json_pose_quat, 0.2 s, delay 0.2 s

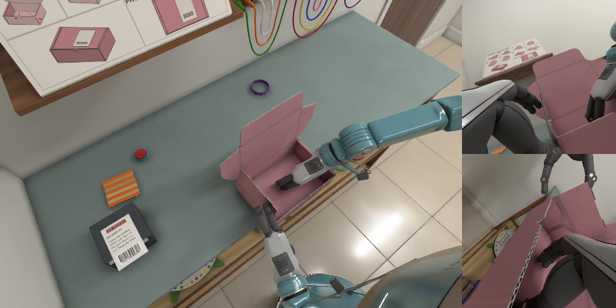R 459 -70 817, 30 -3 -95, 15 99 1, 70, tips 14 5 124, 20 91 125, 4 90 125. L 390 90 894, 72 -39 -58, -65 -9 -75, 71, tips 15 -4 125, 21 -90 126, 4 -90 126. Base. Camera 278 277 1547, 43 -29 -86, -58 -81 -2
{"right": {"position": [0.459, -0.070, 0.817], "rotation": [0.150, 0.073, 0.986, -0.004], "gripper": 0.070, "thumb": [0.014, 0.005, 0.124], "index": [0.020, 0.091, 0.125], "middle": [0.004, 0.090, 0.125]}, "left": {"position": [0.390, 0.090, 0.894], "rotation": [0.152, -0.599, 0.656, -0.434], "gripper": 0.071, "thumb": [0.015, -0.004, 0.125], "index": [0.021, -0.090, 0.126], "middle": [0.004, -0.090, 0.126]}, "base": [0.000, 0.000, 0.000]}

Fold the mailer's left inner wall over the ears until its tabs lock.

{"right": {"position": [0.458, -0.073, 0.809], "rotation": [0.146, 0.072, 0.987, -0.011], "gripper": 0.071, "thumb": [0.015, 0.005, 0.125], "index": [0.021, 0.090, 0.125], "middle": [0.004, 0.089, 0.125]}, "left": {"position": [0.389, 0.068, 0.891], "rotation": [0.181, -0.584, 0.644, -0.460], "thumb": [0.015, -0.004, 0.124], "index": [0.022, -0.090, 0.125]}}
